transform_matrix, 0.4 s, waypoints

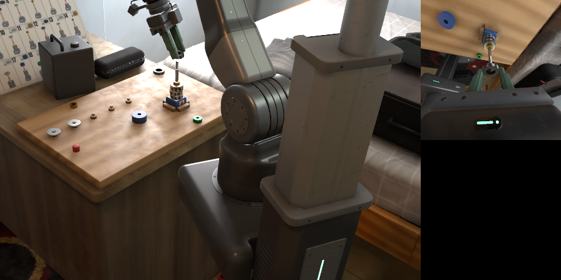R 563 -10 200, -29 -32 -90, 74 -68 0, 36. Base. Camera -689 450 797, 75 -35 -55, -38 -92 6
matrix: 0.612 0.737 -0.287 0.563 0.665 -0.676 -0.317 -0.010 -0.428 0.003 -0.904 0.200; gripper: 0.036
base: 0.000 0.000 0.000

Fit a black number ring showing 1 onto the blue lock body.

matrix: 0.612 0.737 -0.287 0.562 0.666 -0.676 -0.317 -0.011 -0.428 0.003 -0.904 0.170; gripper: 0.026
